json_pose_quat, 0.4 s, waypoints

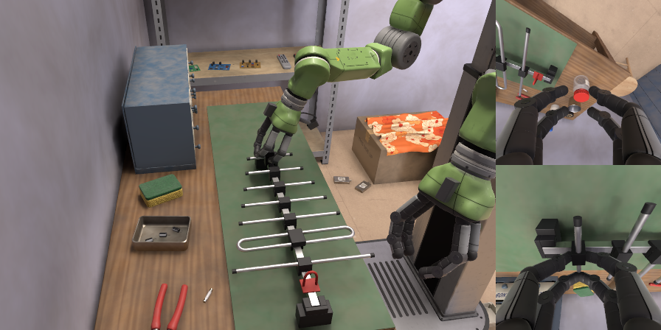R 501 -26 81, 44 3 -90, -4 100 2, 12, tips 18 -13 145, 18 15 144, -18 5 145, -18 -3 145. L 356 465 210, 38 20 -90, -48 88 0, 30, tips 19 23 147, 18 -23 146, -18 -22 146, -18 22 146. Base. Camera 660 844 683, -11 -80 -58, -99 14 -1
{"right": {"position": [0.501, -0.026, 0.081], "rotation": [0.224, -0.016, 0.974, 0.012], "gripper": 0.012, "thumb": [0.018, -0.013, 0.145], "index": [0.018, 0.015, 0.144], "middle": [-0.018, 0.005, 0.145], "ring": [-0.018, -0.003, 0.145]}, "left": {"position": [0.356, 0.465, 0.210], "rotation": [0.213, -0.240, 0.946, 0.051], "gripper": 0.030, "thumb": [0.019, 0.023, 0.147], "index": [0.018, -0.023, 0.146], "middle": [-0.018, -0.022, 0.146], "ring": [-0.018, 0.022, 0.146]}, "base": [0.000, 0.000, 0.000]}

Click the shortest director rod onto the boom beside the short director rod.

{"right": {"position": [0.501, -0.028, 0.087], "rotation": [0.221, -0.016, 0.975, 0.010], "gripper": 0.000, "thumb": [0.019, 0.023, 0.121], "index": [0.018, -0.034, 0.107], "middle": [-0.018, -0.042, 0.100], "ring": [-0.018, 0.043, 0.099]}, "left": {"position": [0.360, 0.467, 0.208], "rotation": [0.211, -0.240, 0.946, 0.052], "middle": [-0.018, -0.023, 0.146], "ring": [-0.018, 0.023, 0.146]}}
